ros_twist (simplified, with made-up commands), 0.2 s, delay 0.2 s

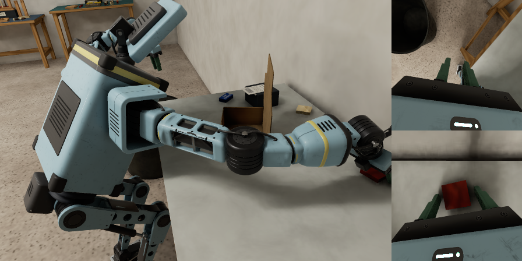R 594 -734 818, 55 -8 -83, -15 -99 0, 80. L 427 290 944, 17 -1 -99, -1 -100 0, 30. Base. Camera -210 -986 1396, 47 72 -51, 81 -58 -7

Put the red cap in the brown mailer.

right_twist: {linear: {x: 0.000, y: 0.000, z: -0.002}, angular: {x: 0.00, y: 0.00, z: 0.00}}
right_gripper: {position: 0.066}
left_twist: {linear: {x: 0.000, y: 0.000, z: 0.000}, angular: {x: 0.00, y: 0.00, z: 0.00}}
left_gripper: {position: 0.030}
cmd_vel: {linear: {x: 0.000, y: 0.000}, angular: {z: 0.00}}
